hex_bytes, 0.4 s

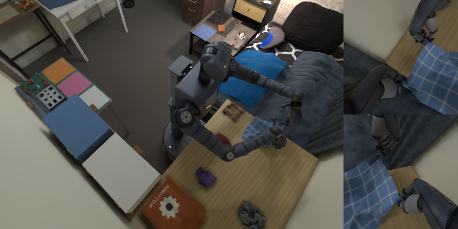R 655 1216 376, -10 99 1, 99 10 -14, 0, tips 14 46 123, 22 51 126, 5 50 125, -13 47 122, -28 49 110. L 774 1199 516, -4 100 9, -36 -10 93, 0, tips 17 -57 119, 21 -62 128, 5 -44 120, -12 -48 122, -27 -49 109. Base. Camera 1310, -3 90 44, 100 3 0

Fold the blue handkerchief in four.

7D782F8317FF803815FFF8008008008008008008008008008008008008008008007EC7D082C7DE7FA7EBFFF800800800800800800800800800800800800800800800800800800
